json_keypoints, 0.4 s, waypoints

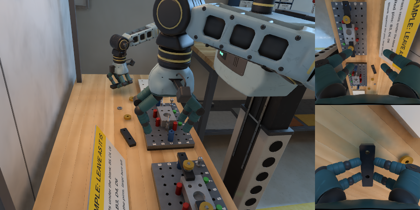R 476 -339 29, 0 0 -100, -59 81 0, 19, tips 19 -18 108, 19 18 108, -19 17 108, -19 -18 108. L 403 299 251, 0 0 -100, 100 -1 0, 64, tips 19 40 124, 19 -39 124, -19 -40 124, -19 40 124. Base. Camera 513 667 516, -20 -84 -50, -98 18 9
{"right": {"points": [475.5, -338.7, 149.0, 487.1, -354.4, 28.9, 464.1, -322.7, 29.0], "thumb": [18.6, -17.7, 107.9], "index": [18.6, 17.6, 108.0], "middle": [-18.6, 17.5, 108.1], "ring": [-18.6, -17.9, 108.0]}, "left": {"points": [403.3, 299.0, 371.2, 445.0, 298.6, 251.1, 361.4, 299.5, 251.2], "thumb": [18.7, 40.3, 123.9], "index": [18.6, -39.5, 124.1], "middle": [-18.6, -39.5, 123.7], "ring": [-18.6, 39.9, 124.0]}, "base": [0.0, 0.0, 0.000]}

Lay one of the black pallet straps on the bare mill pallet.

{"right": {"points": [394.1, -237.1, 219.6, 404.9, -243.2, 99.7, 383.5, -231.9, 99.6], "thumb": [18.6, -10.2, 103.2], "index": [18.6, 5.9, 100.4], "middle": [-18.6, 5.6, 100.4], "ring": [-18.6, -6.1, 100.3]}, "left": {"points": [402.9, 299.4, 371.2, 444.6, 299.0, 251.2, 360.9, 299.9, 251.3], "thumb": [18.7, 40.5, 123.9], "middle": [-18.6, -39.3, 123.5], "ring": [-18.6, 40.2, 124.1]}, "base": [0.1, -0.1, 0.000]}
